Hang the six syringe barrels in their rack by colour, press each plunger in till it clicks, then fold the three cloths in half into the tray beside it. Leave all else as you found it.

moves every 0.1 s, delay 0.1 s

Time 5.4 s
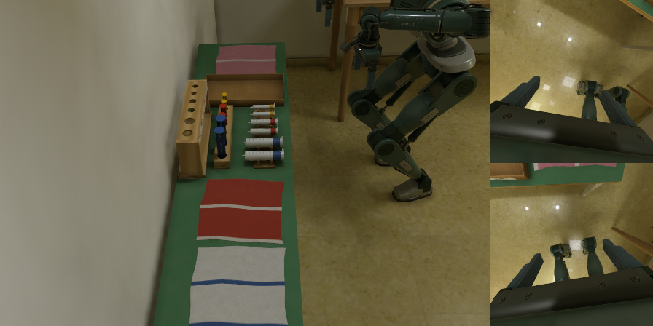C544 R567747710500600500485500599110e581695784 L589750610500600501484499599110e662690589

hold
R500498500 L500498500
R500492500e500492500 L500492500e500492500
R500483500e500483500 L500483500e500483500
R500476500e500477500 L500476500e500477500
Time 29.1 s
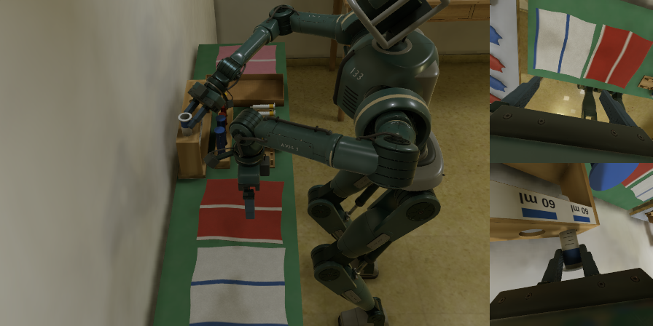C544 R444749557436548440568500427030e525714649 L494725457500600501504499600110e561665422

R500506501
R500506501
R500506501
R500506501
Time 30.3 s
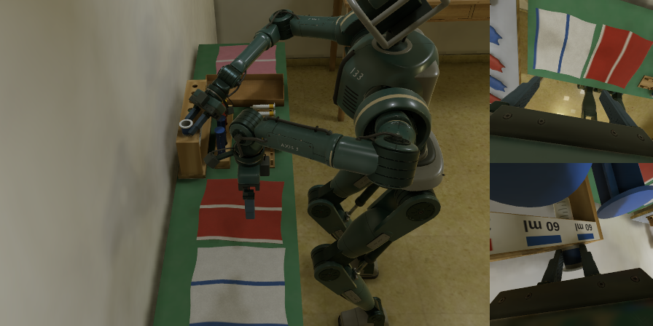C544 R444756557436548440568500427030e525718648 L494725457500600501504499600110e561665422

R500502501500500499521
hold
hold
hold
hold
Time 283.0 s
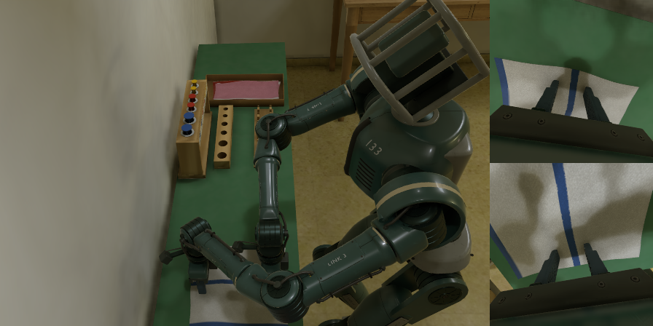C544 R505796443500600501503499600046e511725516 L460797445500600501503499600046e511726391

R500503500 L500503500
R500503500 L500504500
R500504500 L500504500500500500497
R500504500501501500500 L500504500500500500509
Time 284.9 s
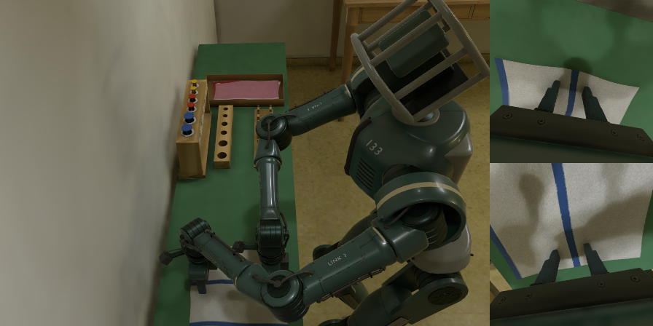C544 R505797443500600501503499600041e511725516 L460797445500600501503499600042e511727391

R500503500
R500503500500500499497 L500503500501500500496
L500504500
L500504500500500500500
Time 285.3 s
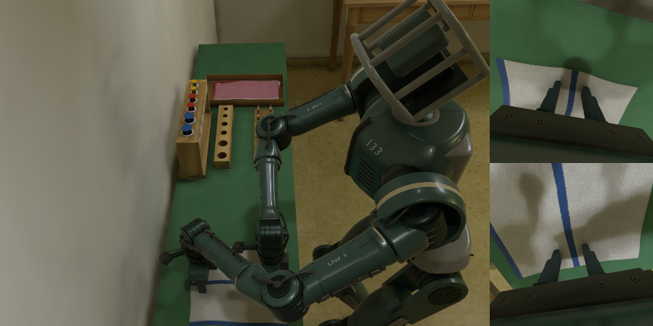C544 R505797443500600501503499600039e511725516 L460797445500600502503498600038e511727391

hold
R500503500500500500495 L500503500500500500496
hold
hold
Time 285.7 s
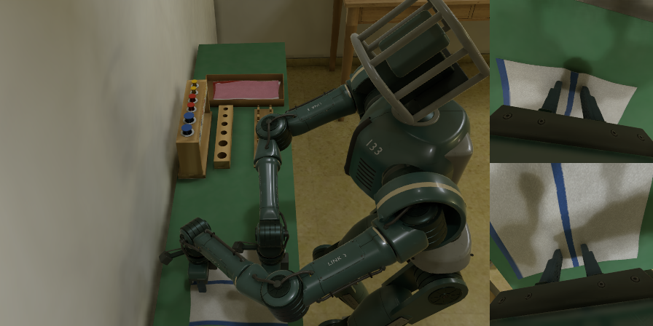C544 R504797443500600501503499600035e511725516 L460797445500600501503499600034e511727391

hold
R500503500500500500496 L500504500500500500496
hold
hold
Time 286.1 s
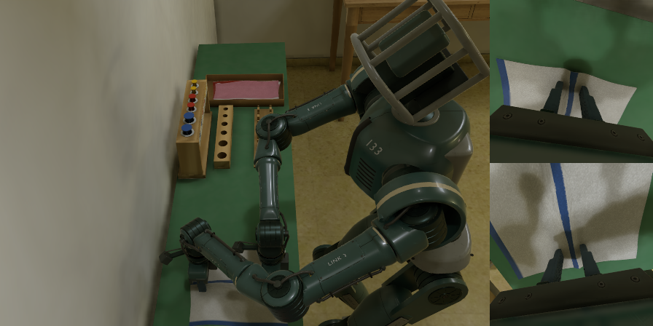C544 R504797443500600501503499600031e511725516 L460797445500600501503499600031e511727391

hold
R500504500500500500496 L501504499501500500496
hold
R500503500
L501504500
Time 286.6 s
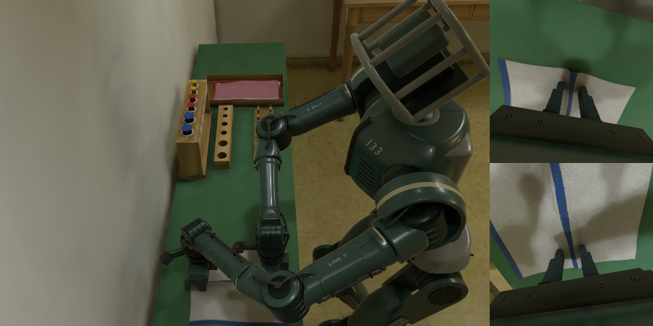C544 R504797443499600501503499600028e511725516 L460797445499600502503498600027e511727391

R500503500500500499496 L501504500500500499497
hold
L501503501
hold
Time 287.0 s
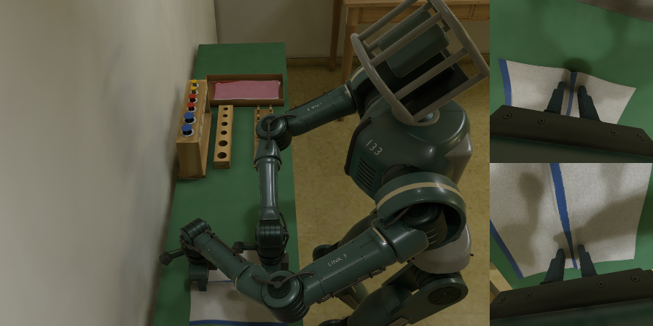C544 R504797443500600501503499600025e511725515 L460797445500600502503499600025e511727391

R500503500500500500495 L501504501500500500495
hold
hold
hold
R500503501500500500497 L501503500501500499497
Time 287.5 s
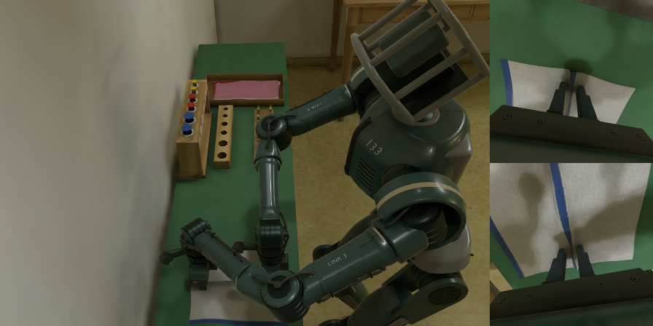C544 R504797443500600501503499600020e511725515 L460797445500600501503499600020e511727391

hold
L500504500500500500500
hold
R500503500500501500495 L500504500500500500496
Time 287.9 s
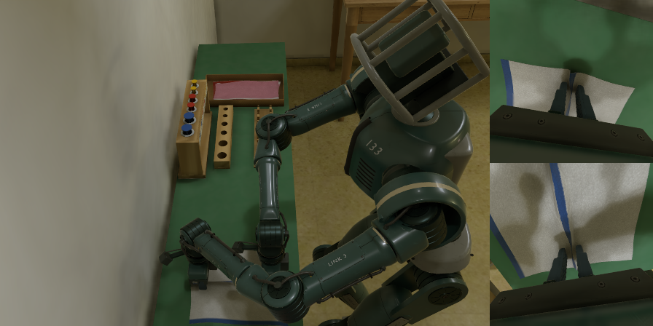C544 R504797443500600501503499600018e511725516 L460797445500600502503498600017e511727391

hold
R500504500
L501503500
R500503500500500499497 L501503500500500500496
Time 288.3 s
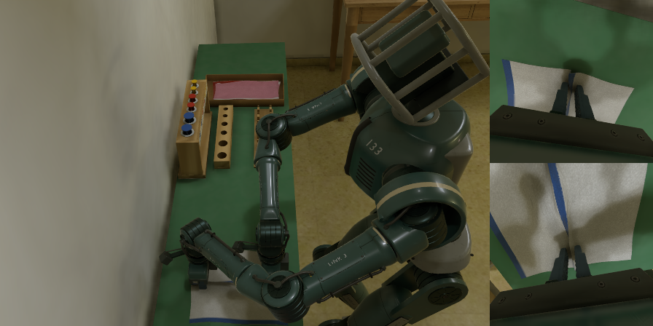C544 R504797443500600501504499600013e511725516 L460797445500600501503499600014e511727391

L500504500
hold
hold
R501503500500500500496 L500504500500500499496
hold
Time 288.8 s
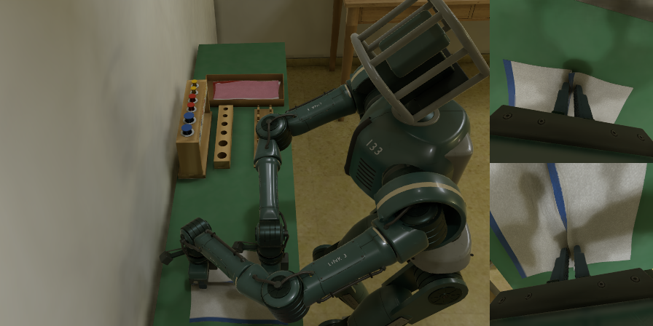C544 R504797443500600501504499600011e511725516 L460797445500600501503499600011e511727391

R500503499500500500503 L501503500501500500504
R500500500 L500501500500500500500
L499501499
hold
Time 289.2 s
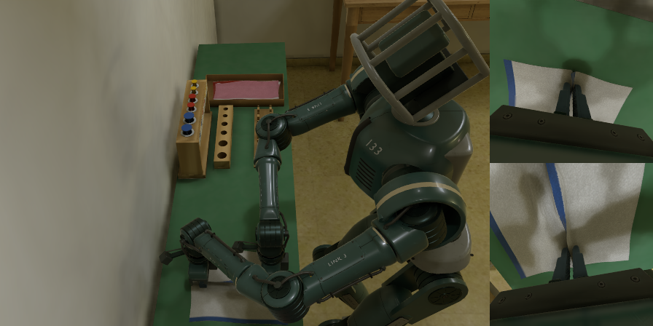C544 R504797443500600501504499600007e511725516 L460797445500600501504499600007e510727391

hold
hold
R499499500 L500501500500500500495
R499497500500500500509
R500494499
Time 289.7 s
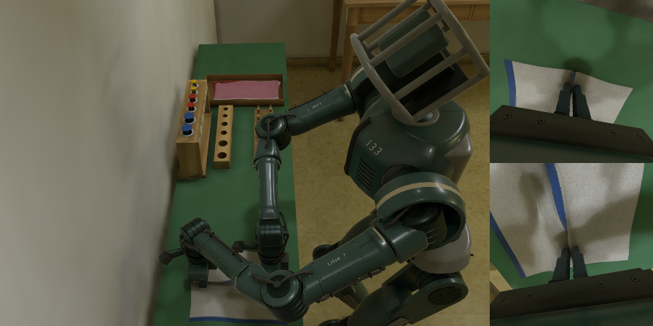C544 R504797443500600501504499600007e511725516 L460797445500600501503499600003e511727391

R500493498500500500518
R500495497
R500496497500500500503
R500498497
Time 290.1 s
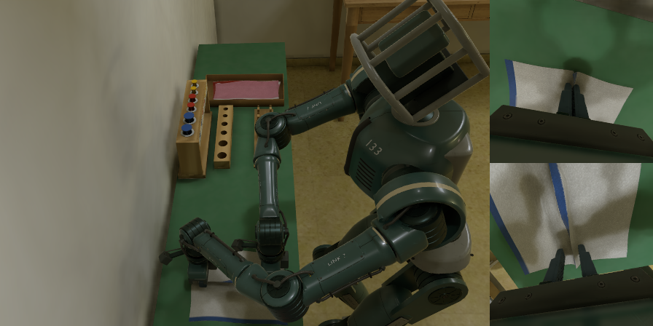C544 R504794442500600501504499600028e510723515 L460797445500600501503499600002e511727391

R499499497
hold
hold
hold
R501501499500500500508
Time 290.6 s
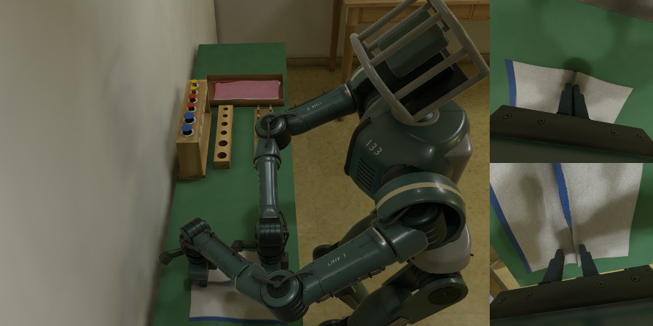C544 R504794442500600501504499600028e510723514 L460797445500600501503499600002e511727391

R501503498
R501505498
R500505499
R500505499
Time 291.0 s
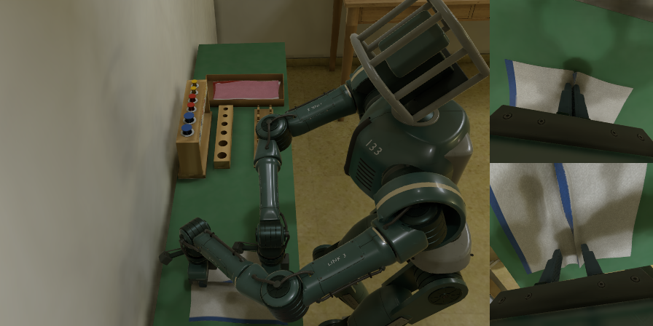C544 R505795441500600501504499600036e511724514 L460797445500600501503499600002e511727391

R500504500
R500503500
hold
hold
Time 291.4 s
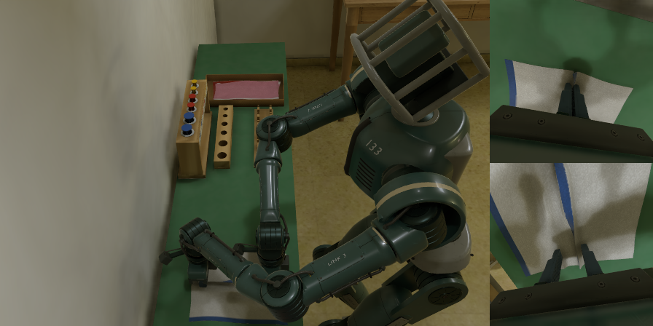C544 R505796441500600501504499600036e511724513 L460797445500600501503499600002e511727391

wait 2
R500501500
R500503500
R500504500
R500503500
R500504500
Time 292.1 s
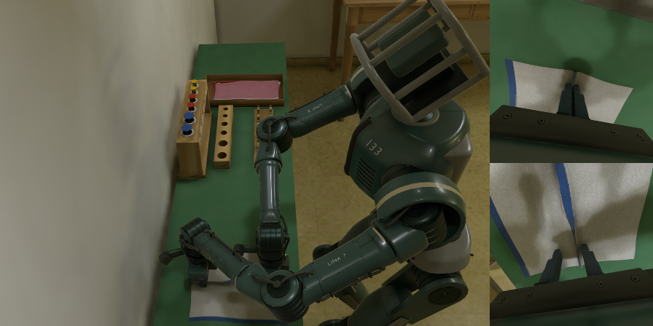C544 R505797441500600501504499600036e511725513 L460797445500600501503499600002e511727391

hold
hold
R500503500
hold
hold
hold
R500503500500500500495
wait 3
R500502500501500500496
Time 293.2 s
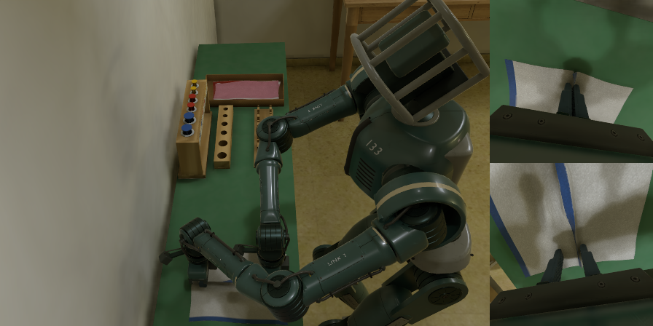C544 R505797441500600501504499600032e511725513 L460797445500600501503499600002e511727391

R500503500
hold
R500503501
R500503501500500500497
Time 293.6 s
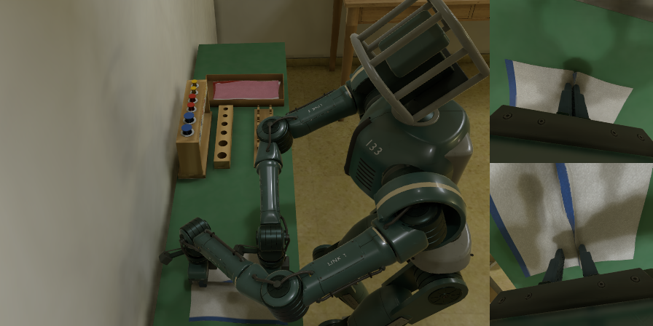C544 R505797441499600502504499600028e511725513 L460797445500600501503499600002e511727391

hold
hold
hold
R500503501500500499495
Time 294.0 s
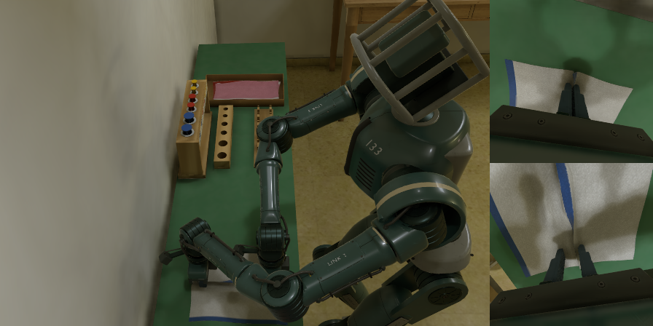C544 R505797441499600501504499600025e511725513 L460797445500600501503499600002e511727391

hold
hold
R500503501501500500500
R500503501501500500496
hold
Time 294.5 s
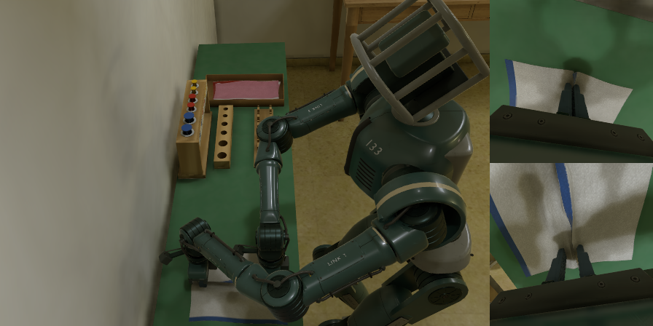C544 R505797440500600501504499600018e511725513 L460797445500600501503499600002e511727391

hold
hold
R500503502500500500496
hold
hold
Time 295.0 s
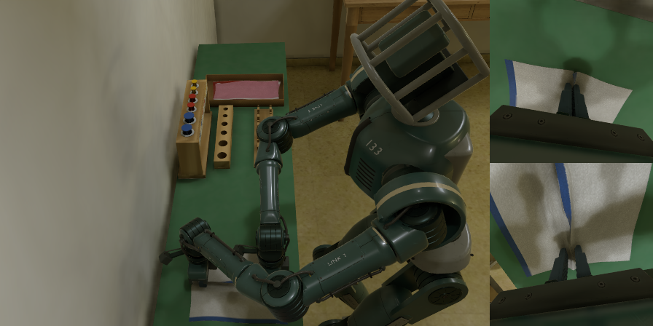C544 R505797441500600501504499600014e511725513 L460797445500600501503499600002e511727391

hold
R500504501501500500496
hold
R500503501
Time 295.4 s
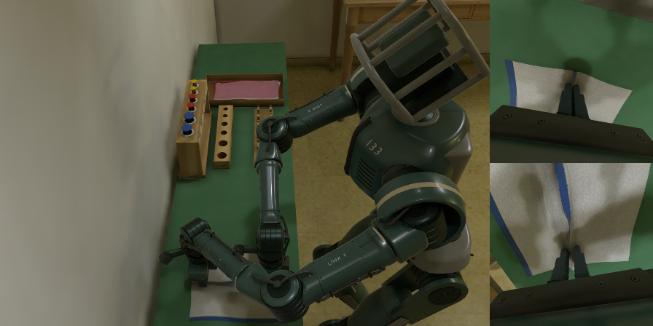C544 R505797441499600501504499600010e511725513 L460797445500600501503499600002e511727391

hold
R500503501500500500497
hold
R500503501500500499503
hold
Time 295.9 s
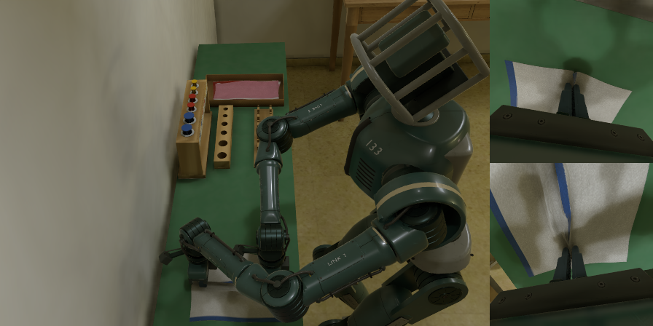C544 R505797441499600501503499600005e511725513 L460797445500600501503499600002e511727391

R500503501501500500495
hold
hold
hold
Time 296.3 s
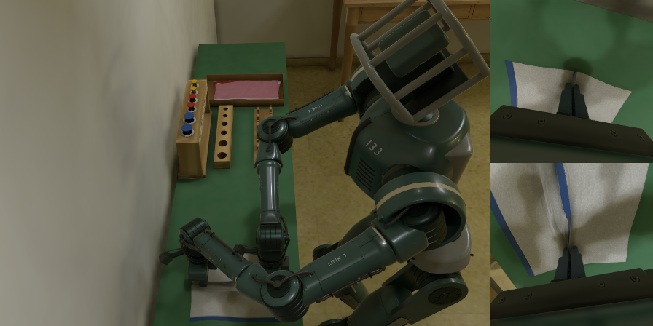C544 R505797441500600501503499600003e511725513 L460797445500600501503499600002e511727391

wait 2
R500501501 L500498500
R500497501 L500494500
R500491501 L499489499
R500485501 L499485499
R500481501 L500481500
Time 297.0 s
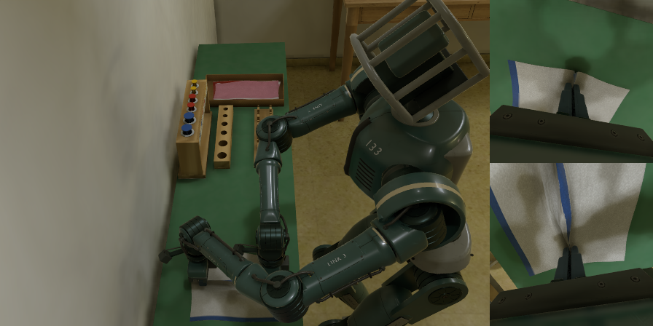C544 R505795441500600502503498600003e511724513 L460795445500600501504499600002e510726391

R500478500 L500477500
R500475500 L500475500
R500474500 L500474500
R500475500499500500500 L500475500
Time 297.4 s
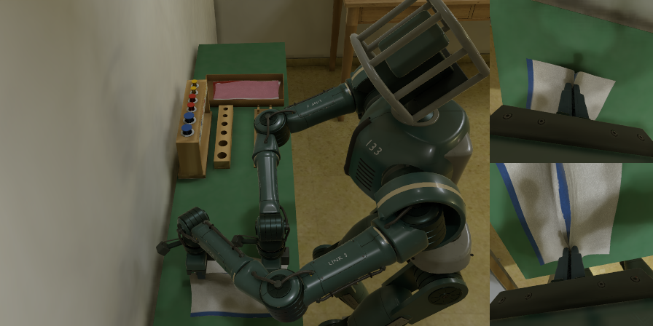C544 R505786441500600502504498600003e509719514 L460786445500600501504499600002e510722389

R501475501 L500475499499500500500
R501476501 L501474500
R502476501 L503474500e498484496
R503476500 L504474499e498484496
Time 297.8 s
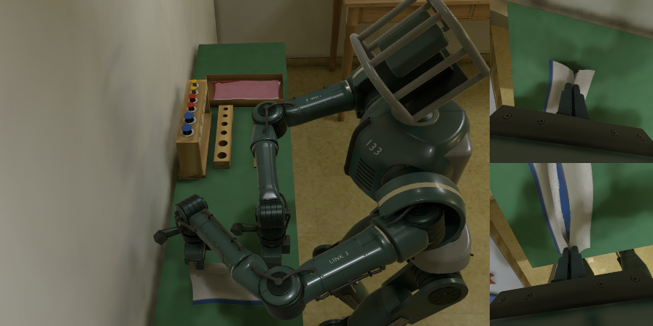C544 R505776441500600501504499600003e508714516 L460775445500600501504499600002e509718388

R505476501 L504475499e500488495
R506477501 L505475500
R506477501 L506475500
R507477500 L507476499499499500500
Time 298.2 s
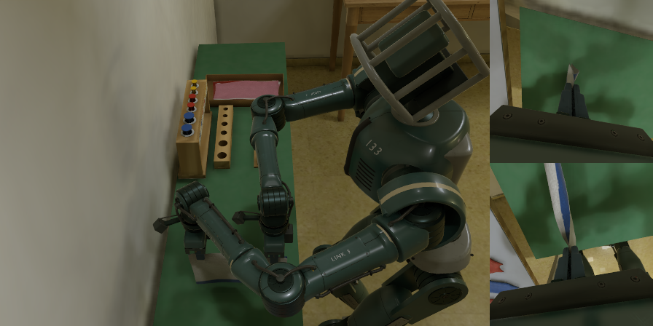C544 R507764441500600500504500600003e507707516 L462763445500600501504499600002e509711386

R507479500 L507477499
R507482500 L507481500500500500500
R506485501 L506485500
R504489500 L504489499
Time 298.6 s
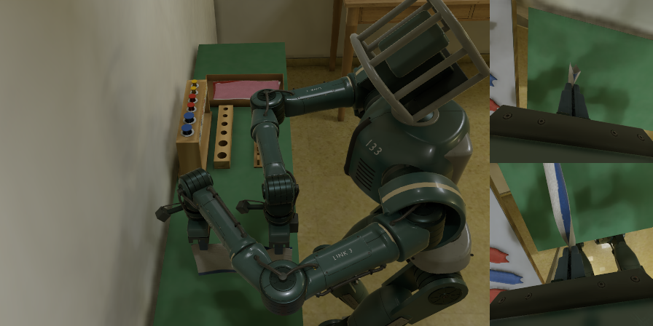C544 R510756442500600500504500600003e507703516 L465753444500600500503500600002e509708384

R503493500 L503492499
R502497500
hold
hold
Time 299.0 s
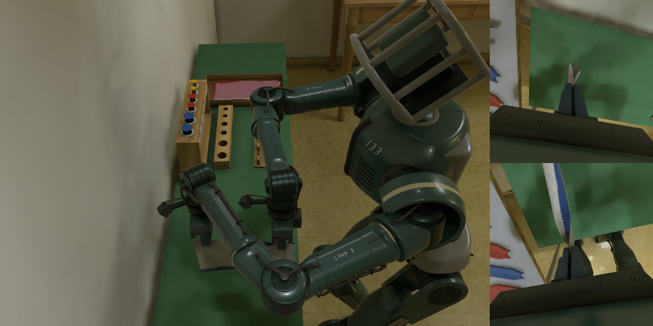C544 R511753442500600500504500600003e507702516 L466751444500600500503500600002e509707384

hold
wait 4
B500499500
B500497500
B500495500
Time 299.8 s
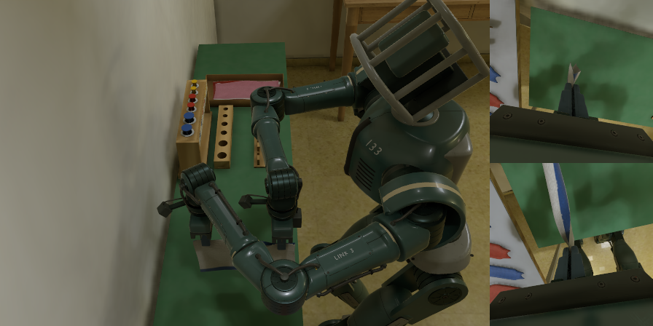C544 R511753442500600501504499600003e507702516 L466751444500600500503500600002e509707384

B500493500
B500491500
B500490500
B500488500
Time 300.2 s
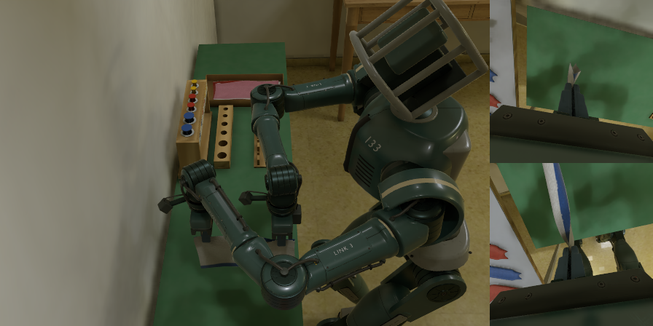C544 R511753445500600501504499600003e507702519 L466751448500600500503500600002e509707387

B500486500
B500483500
B500481500
B500480500
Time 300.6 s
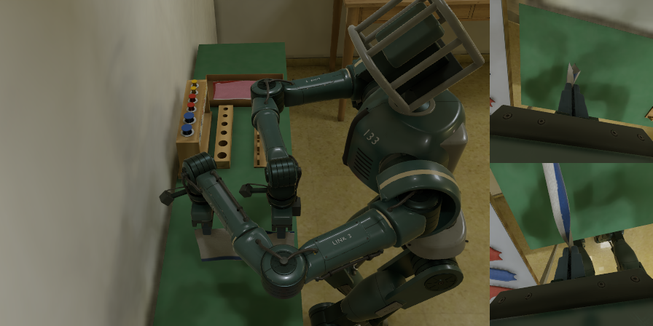C544 R511753452500600501504499600003e507702527 L467751455500600500503500600002e509707395

B500479500
B500477500
B500475500
B501473500
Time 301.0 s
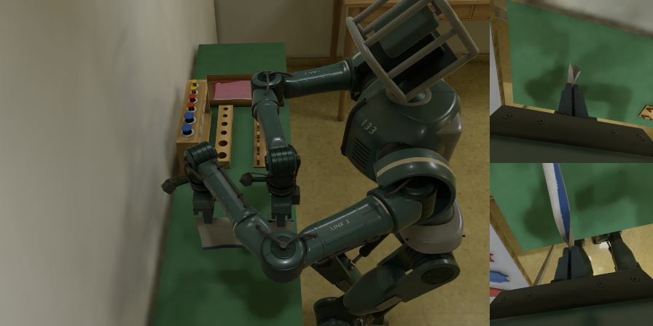C544 R512753462500600501504499600003e507702537 L467751465500600500503500600002e510707404

B501472500
B500470500
B500469500
B500468500
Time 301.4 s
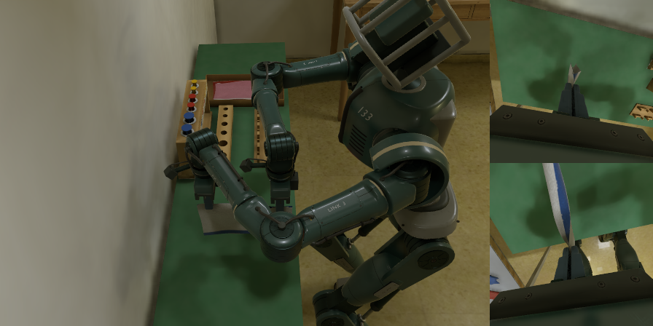C544 R512753475500600501504499600003e507702549 L467751477500600500503500600002e510707417

B500467500
B500465500
B500464500
B500463500
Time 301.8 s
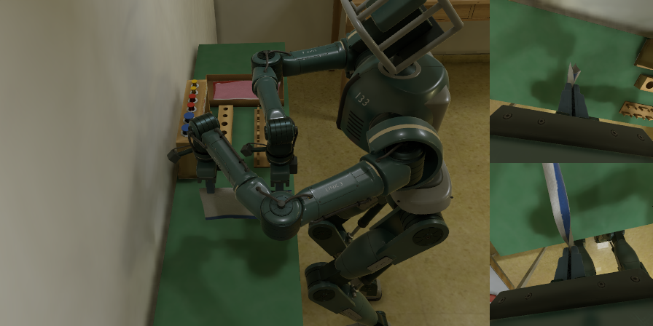C544 R512753489500600500504500600003e508702564 L468751492500600500503500600002e510707431

B500462500
B501461500
B501461500
B500460500
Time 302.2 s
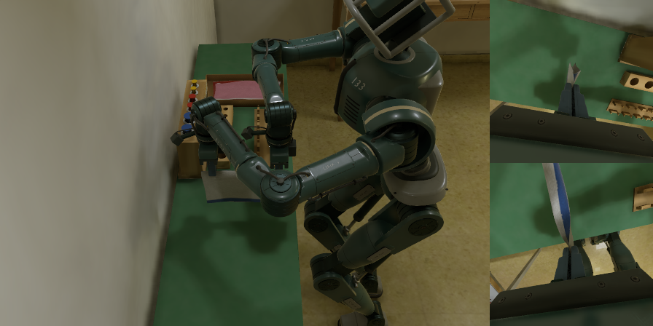C544 R512753503500600500504500600003e508702576 L468751506500600500503500600002e511707444

B500460500
B500459500
B500459500
B500458500
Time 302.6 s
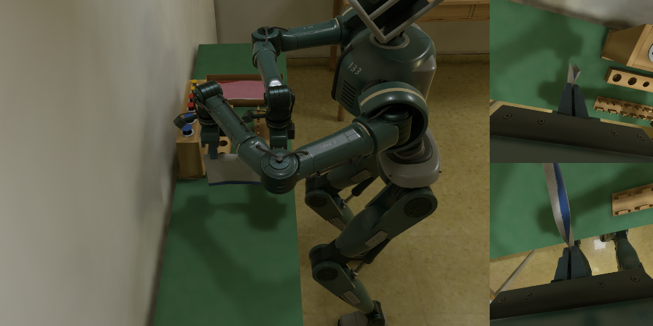C544 R513753523500600500504500600003e509702598 L468751525500600500503500600002e511707465

B500458500
B501458500
B501458500
B500458500
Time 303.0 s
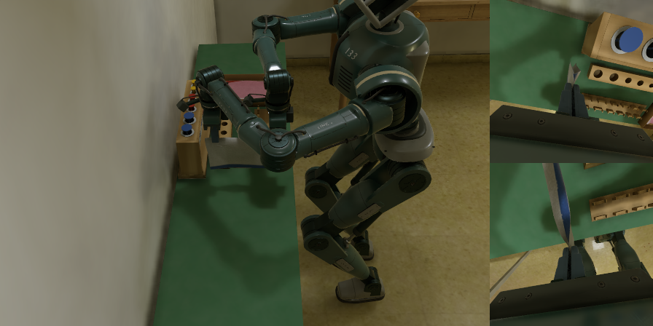C544 R513753541500600500504500600003e509702615 L469751543500600500503500600002e511707483

B500458500
B500459500
B500459500
B500460500
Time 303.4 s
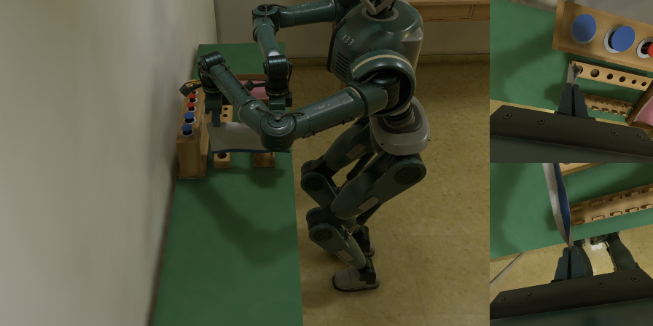C544 R514753556500600500504500600003e510702629 L469751559500600500503500600002e512707496

B500460501
B501460500
B501461500
B500462500
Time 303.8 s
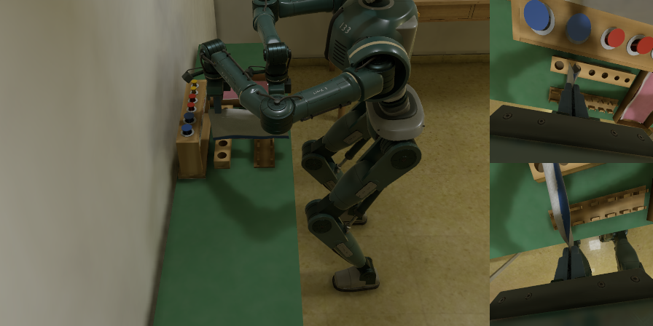C544 R514753575500600500504500600003e510702650 L470751578500600500503500600002e512707517

B500463500
B500464500
B500465500
B500467500
